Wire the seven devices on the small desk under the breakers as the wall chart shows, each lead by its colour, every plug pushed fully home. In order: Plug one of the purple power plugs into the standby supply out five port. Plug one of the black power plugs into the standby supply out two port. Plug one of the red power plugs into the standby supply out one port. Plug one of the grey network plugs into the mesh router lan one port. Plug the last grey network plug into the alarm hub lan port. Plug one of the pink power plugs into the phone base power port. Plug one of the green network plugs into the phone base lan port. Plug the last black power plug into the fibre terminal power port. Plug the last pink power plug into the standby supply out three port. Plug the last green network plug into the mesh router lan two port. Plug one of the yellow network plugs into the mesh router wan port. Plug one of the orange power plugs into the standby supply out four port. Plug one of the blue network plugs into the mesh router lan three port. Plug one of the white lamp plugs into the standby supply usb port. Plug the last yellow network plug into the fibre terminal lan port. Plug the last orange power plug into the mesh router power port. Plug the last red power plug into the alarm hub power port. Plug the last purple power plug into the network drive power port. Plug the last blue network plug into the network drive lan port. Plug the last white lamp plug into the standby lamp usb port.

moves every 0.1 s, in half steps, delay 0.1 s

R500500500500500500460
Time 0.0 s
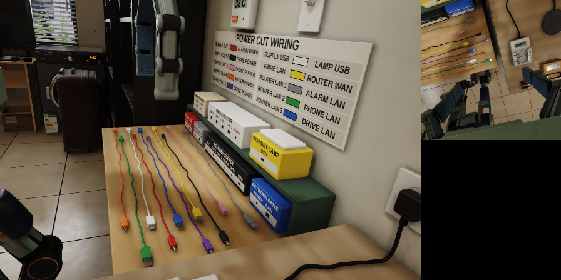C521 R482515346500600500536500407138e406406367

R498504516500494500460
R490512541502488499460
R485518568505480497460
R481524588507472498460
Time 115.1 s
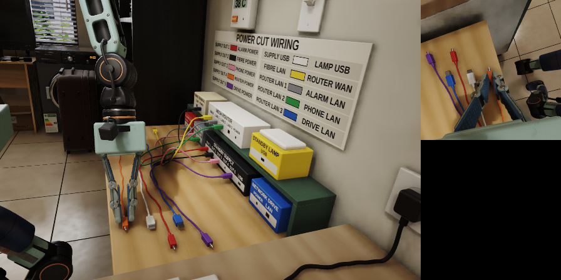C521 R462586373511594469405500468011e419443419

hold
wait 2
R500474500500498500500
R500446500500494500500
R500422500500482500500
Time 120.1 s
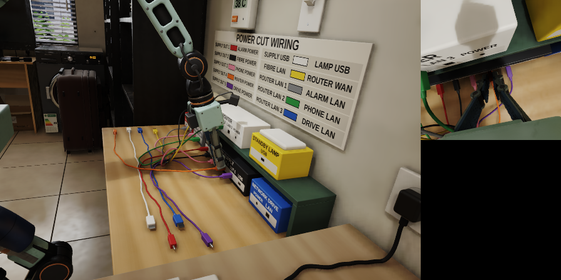C521 R512582433531594511535500406011e435450409

hold
hold
R498486499
R498460499500498500500
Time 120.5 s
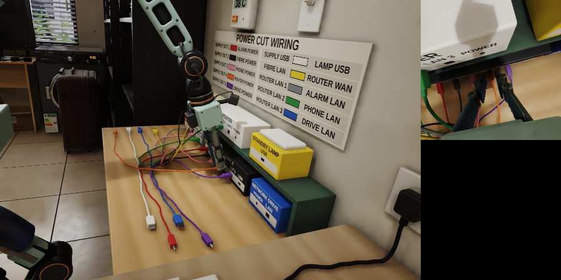C521 R512582433531595511535500407024e435450409

R496430499500490500500
R495408496500478500500
R489400503500470500500
R479402515500468500500
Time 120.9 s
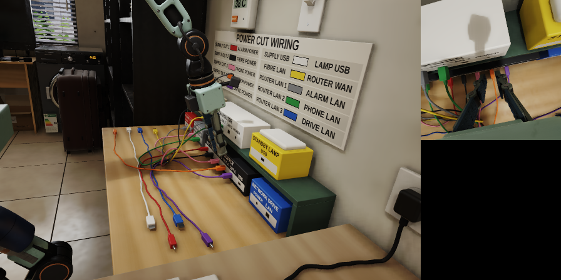C521 R511568433530594514543499410024e428443403

R463418535500468500500
R444450557499468502500
R431476574499466502500
R427492579500466500500
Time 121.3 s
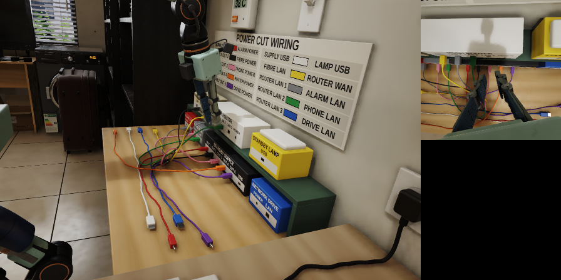C521 R503551440526594521564499423024e418435397

R428498577500468500500
R427500581499468502500
R427502579499468502500
R428502577502468501500
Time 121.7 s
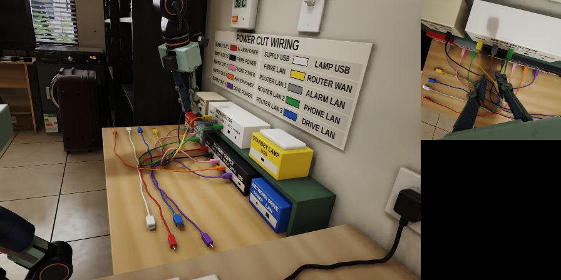C521 R487549458520595526581499441024e413433399

R428500577502466501500
R427498579500466500500
R427500581499468502500e492504527
R425500578501468502500e494506529
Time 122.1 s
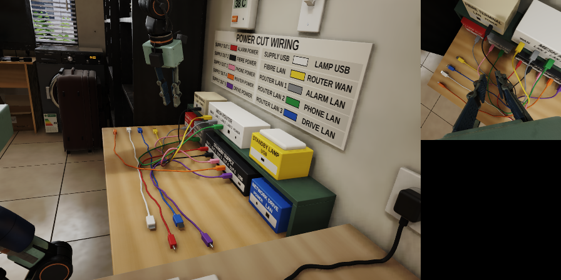C521 R471550475513595530593499464024e411433403

R425502578502468501500e498508529
R428500577500468500500
R427504579500466500500
R430514576502468501500
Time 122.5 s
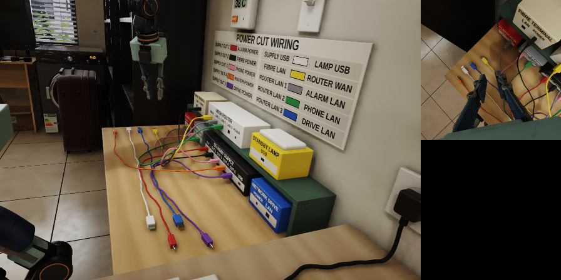C521 R455550492505595532599499488024e410434410

R438536565502468501500
R458568546500468500500
R475586528500468500500
R488590511501468502500
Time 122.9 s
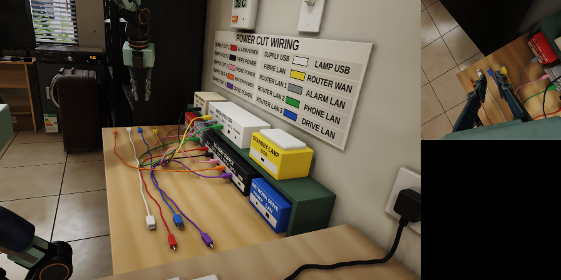C521 R442558506497595531599499513024e415441419

R500574500502470501500
R501558496502474501500
R500534500502484501500
R500514500
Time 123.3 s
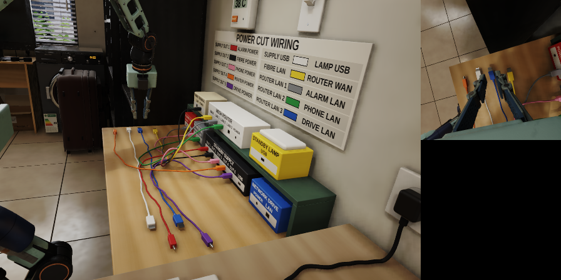C521 R440575508489595530594500535024e425451424

hold
hold
R501516496
R502534494
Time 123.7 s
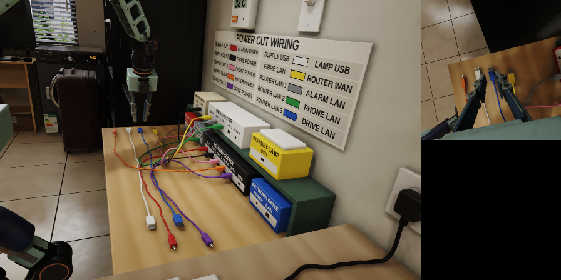C521 R440577508488595530593500537024e427452424

R501542496
R502538501
R500528500501500498500
R500518500
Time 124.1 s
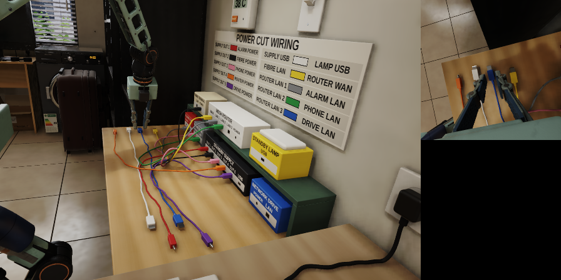C521 R440585507488595530593500537024e430457426

R500508500
hold
hold
R500500500500500500476
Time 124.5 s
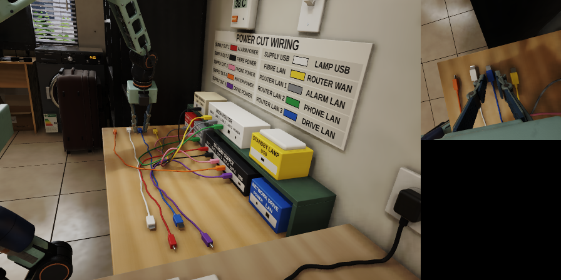C521 R440587507488595530593499537024e430458427

hold
hold
hold
hold
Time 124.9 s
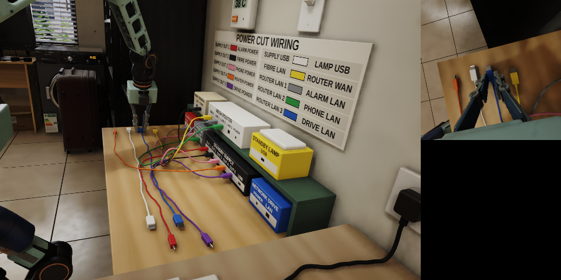C521 R440587507488595530593499537015e430458427

hold
hold
hold
R500472500500502500500
R500440500500506500500
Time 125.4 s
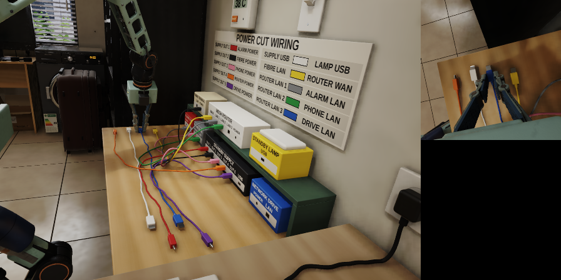C521 R440587507488595530593499537015e430458427

R501412498500518500500
R501398498498532501500
R503392497498538501500
R509396490500538500500
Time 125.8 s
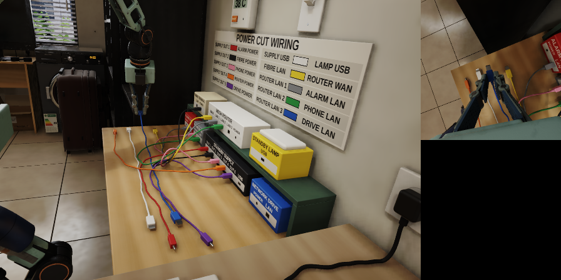C521 R441566507494595532598499520015e421447422

R529414465500538500500
R550438442500538500500
R567468426499538502500
R571492420499538502500
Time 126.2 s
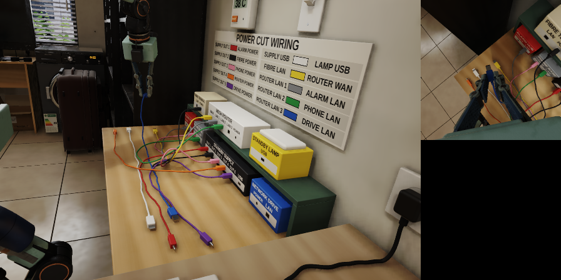C521 R449549498504594533600499490015e409435413

R574502417500538500500
R574500415498538499500
R574500415498538499500
R574502417498538499500
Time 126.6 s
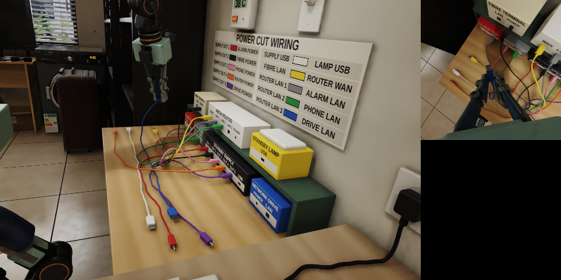C521 R465549479512595530593500462015e408432405

R572502415498540499500
R572500415498540499500
R572500415500538500500
R574502417500538500500
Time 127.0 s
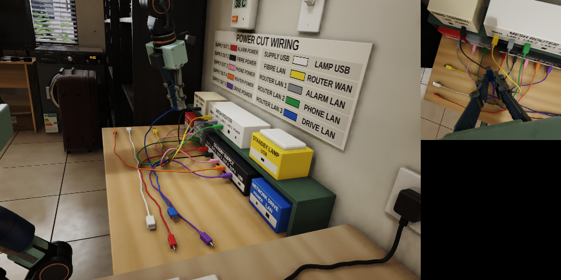C521 R479549462520595525579500439015e409431401

R578506418498538499500
R579514427499538498500
R575528451499540498500
R569538476500538500500e538532542
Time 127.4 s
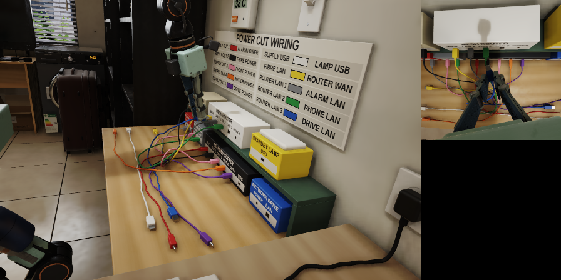C521 R498552443527595518555500417015e414433400

R553538497498532499500
R536530506499524498500
R517516507
R505504504501504498500
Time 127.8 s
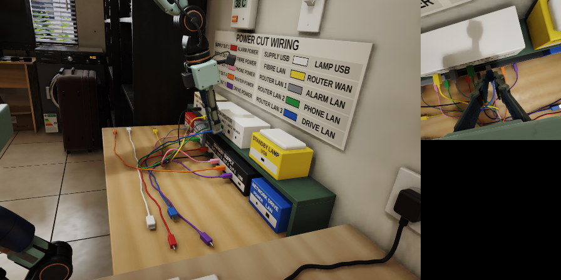C521 R508559442530595511537500407015e421440409

hold
hold
R501502502
R505502506
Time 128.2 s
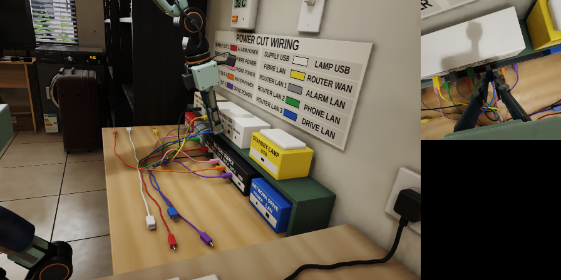C521 R508559443531595511535499406015e421440410

R509502505
R513500506
R517500507
R521500508
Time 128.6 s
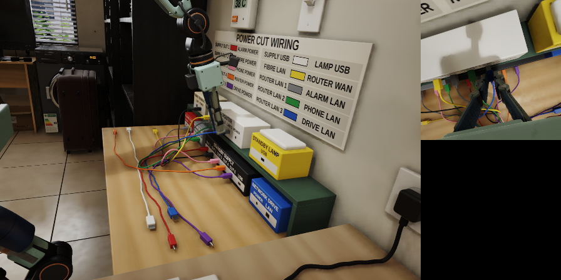C521 R510559444530595511535499406015e422441411

R522500510
R522500510
hold
hold
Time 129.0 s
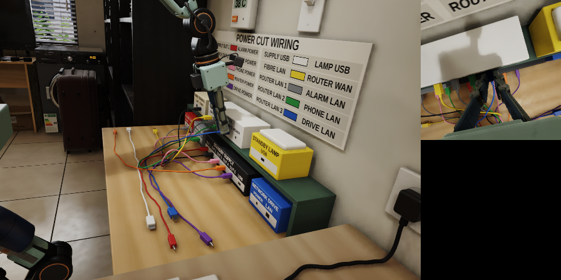C521 R513559445529595510535499406015e425443412

R503500503503498497500
R494500498
hold
R494498500
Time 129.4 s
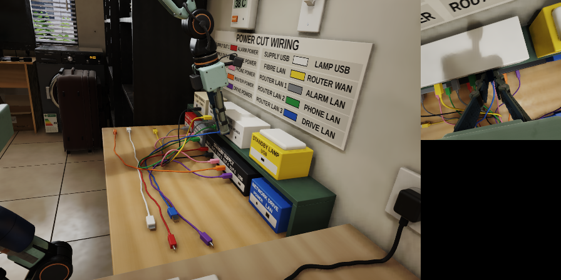C521 R513560444531594512536500407015e424443411

hold
hold
R494498500500500500514
R494498500500500500509
hold
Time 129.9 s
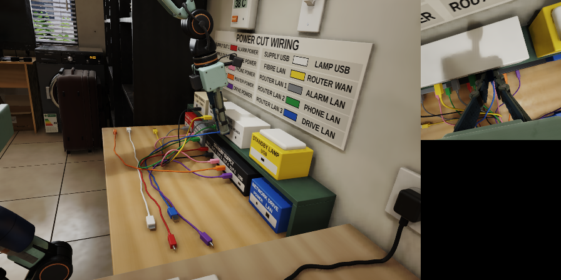C521 R513560444531594511535500406018e424442411

hold
R492490498
R477468493499498502500
R453454503500488500500
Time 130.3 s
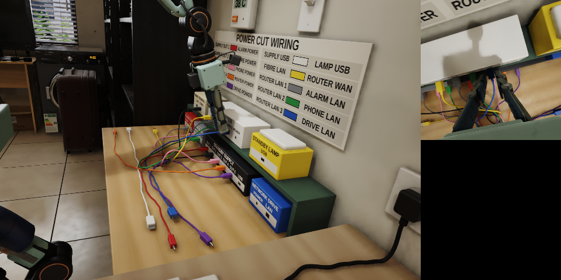C521 R512559444531594512536500407024e423442410

R428454525500474500500
R416468547498464499500
R414486561498462501500
R413498571499462502500
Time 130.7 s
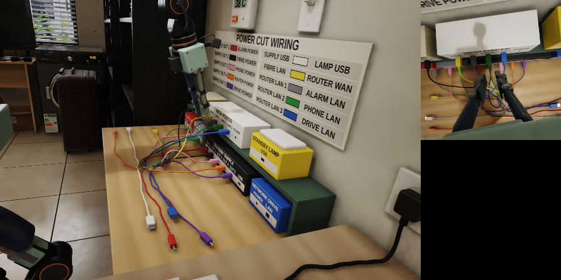C521 R498549449529594516551499414024e413434405

R417500572499464502500
R415502571499462502500
R417502570500462500500
R417502570502462501500
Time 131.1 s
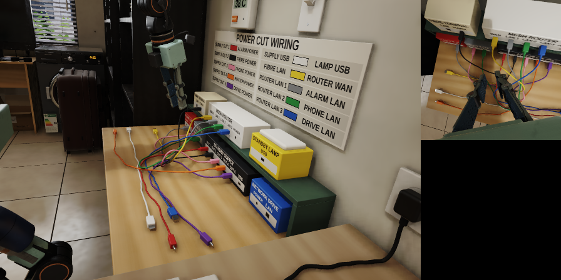C521 R479549465523595523573499432024e407431405

R417500572501462502500
R417500572499462502500
R417500572500464500500
R415502571500462500500
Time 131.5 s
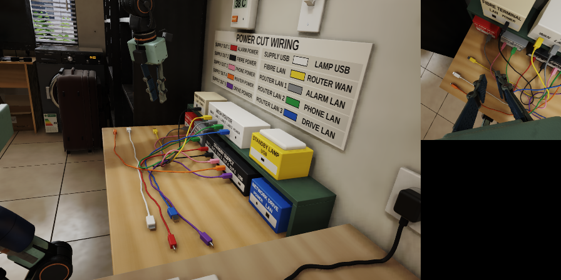C521 R461549481515595529590499456024e404431407

R418502568501462502500
R416506569501462502500
R417512570500464500500
R428534561500464500500
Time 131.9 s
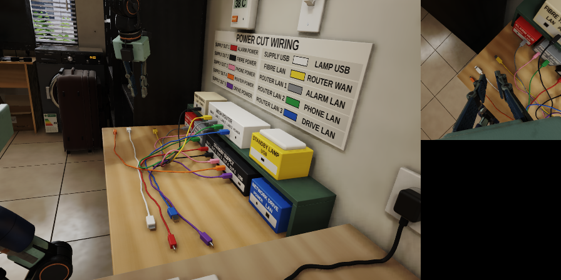C521 R440550498505595532599499487024e404433411

R448568543502462501500
R472588525502462501500
R489590509501462502500
R498578501501466502500
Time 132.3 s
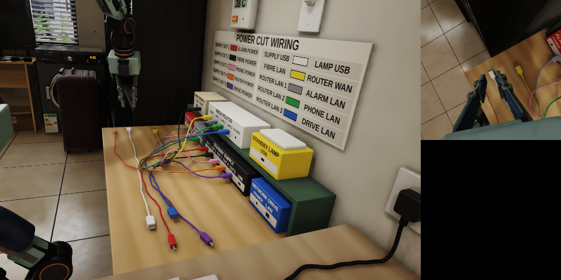C521 R430565507496595531599499516024e410440421

R502558499502474501500
R501534498501482498500
R501514498
hold
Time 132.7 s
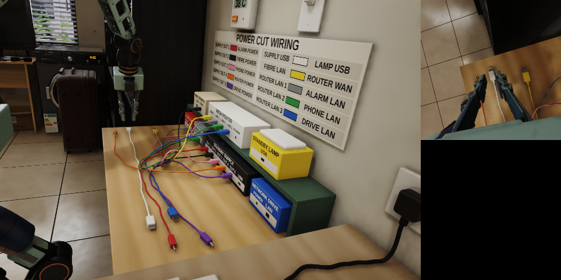C521 R429576507490595530594500533024e421448425

hold
hold
R501518498499500502500
R501536498
R502542499
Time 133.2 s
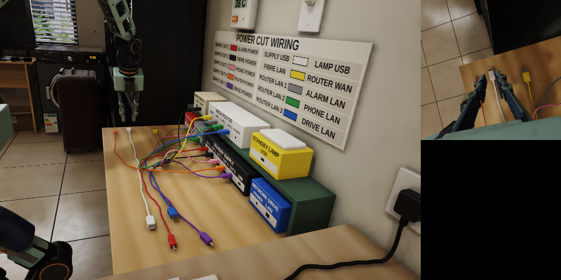C521 R430577507490595531594499533024e422449425

R500536500
R500528500
R500518500
R500510500
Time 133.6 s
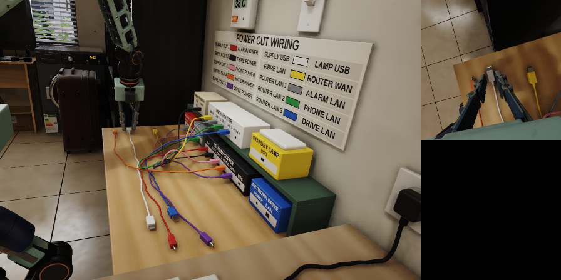C521 R430585506489595530594500533024e425454428

hold
hold
R500498500500500500476
hold
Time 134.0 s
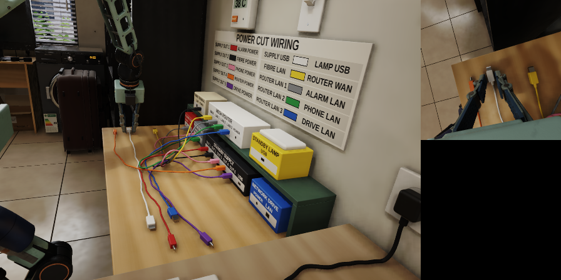C521 R430587506489595530594500533024e425455429

hold
hold
hold
hold
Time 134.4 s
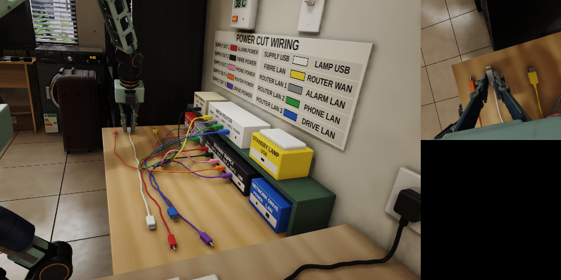C521 R430587506489595530594500533015e425455429

hold
hold
R500472500500502500500
R500442500500504500500
R501414498500512500500
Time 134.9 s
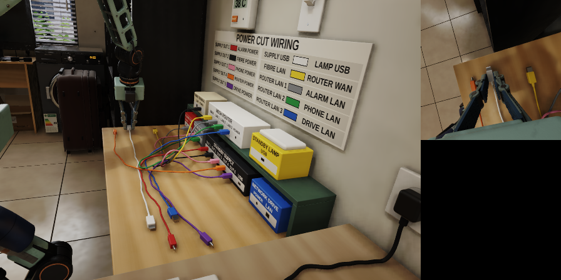C521 R430585507489595530594500533015e424453428

R501400498500520500500
R503392497500524500500e436440463
R509396492499526502500
R527414470499526502500
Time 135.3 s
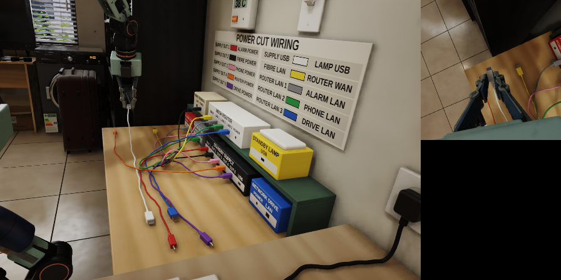C521 R430564506494594532598500520015e413441420

R549436445500526500500
R562468428500524500500
R568488422498526499500
R571500419498526499500
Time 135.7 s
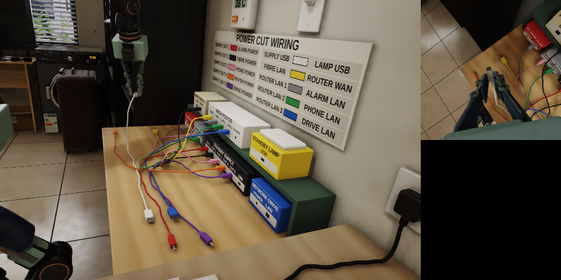C521 R441549493501594533600500498015e406432409

R572502417498526499500
R571502419500524500500
R571500419500524500500
R571500419498526499500
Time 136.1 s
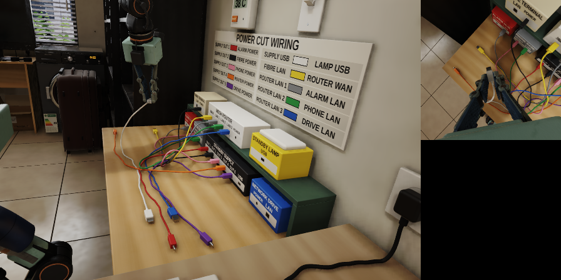C521 R457549475507594533598500478015e406430400

R572500417498526499500
R571500419498526499500
R572502417498526499500
R572502417498526499500
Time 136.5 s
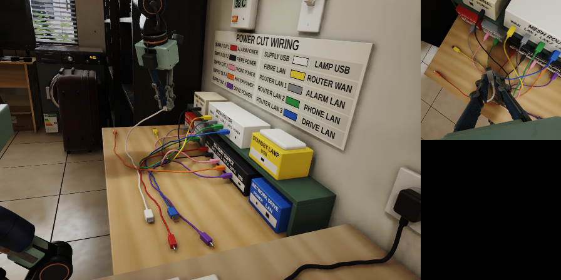C521 R473549457513595530591500459015e407429395

R572500417500526500500
R571500419500526500500
R571500419498526499500
R572500417498526499500
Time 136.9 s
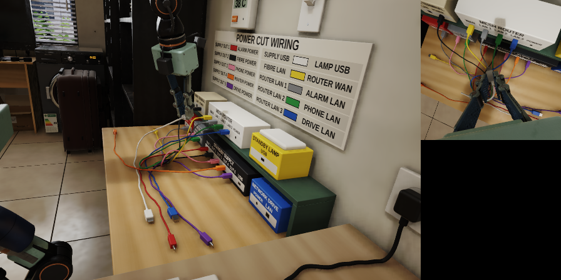C521 R488549438518595527582501442015e411430391

R570502414500526500500
R572502417501526498500
R571508420499526498500
R564530429498526499500
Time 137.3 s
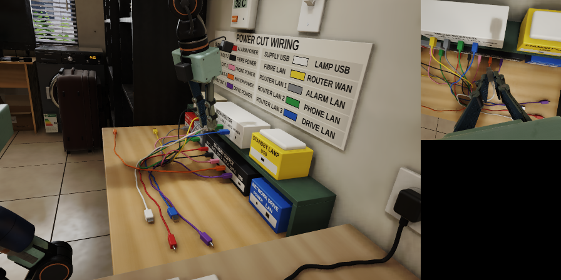C521 R504550420523595523569501427015e417432388

R556556443498524499500
R541582466499526498500
R525596486501526498500
R513598499501526498500
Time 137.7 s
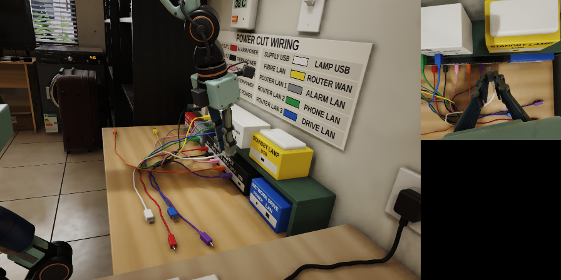C521 R514561409526595518556500417015e428439387

R508588502499526498500
R503568505499522498500
R501546504500516500500
R501524502500508500500
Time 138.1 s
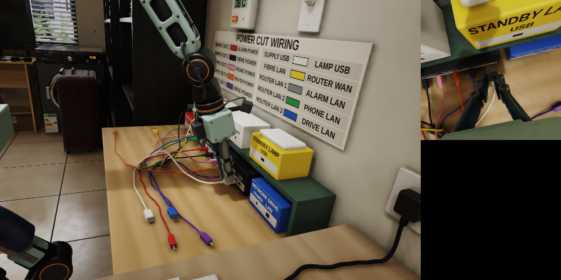C521 R517581409530595512538500407015e438448393

hold
hold
hold
R502500501
R506500502
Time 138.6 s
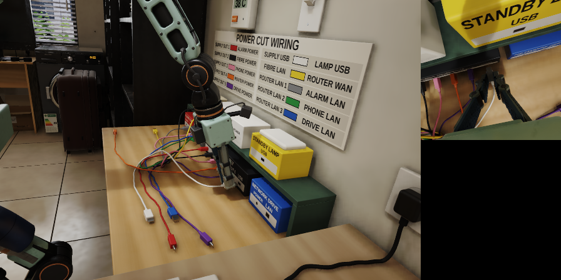C521 R517583410530595511536500407015e439450394

R510500503
R511500505
R513500506
R517498507
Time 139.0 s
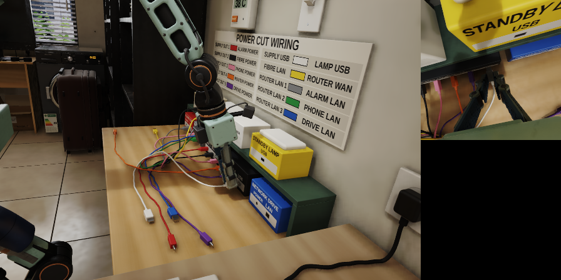C521 R518583410530595511536500407015e440451395

R519498507
R523498509
hold
hold
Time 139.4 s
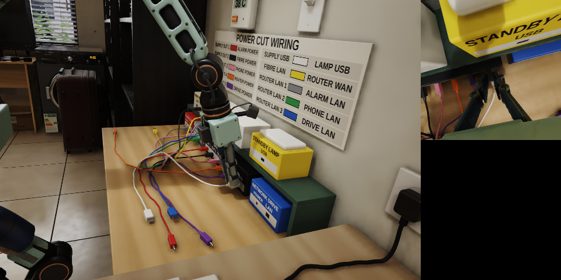C521 R521583411529595511536500407015e441452396

R504498501
R496498499
R494498498
hold
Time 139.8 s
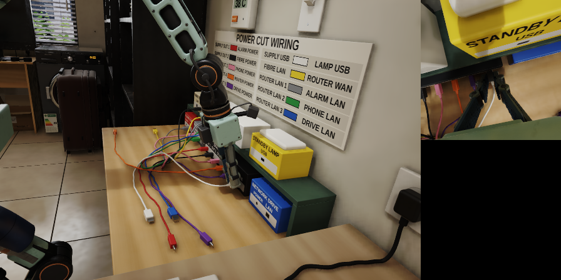C521 R521583411530595511536500407015e441452396

hold
R494498498500500500514
R494498498500500500509
hold
